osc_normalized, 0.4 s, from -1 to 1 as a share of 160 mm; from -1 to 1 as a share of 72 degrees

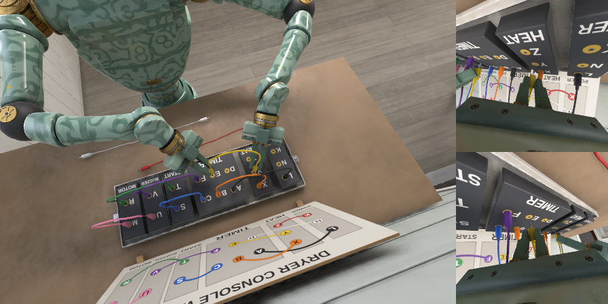R 592 103 928, 49 50 -71, -71 71 0, 12. L 622 242 925, 69 -41 -60, 51 86 -1, 13. Base. Camera 790 113 1534, -36 10 -93, 31 95 -2

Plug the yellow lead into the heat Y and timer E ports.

[0.005, -0.004, -0.135, 0.000, 0.000, 0.000, 0.99, 0.006, -0.008, -0.109, 0.003, -0.009, 0.000, 0.99, 0.000, 0.000, 0.000]
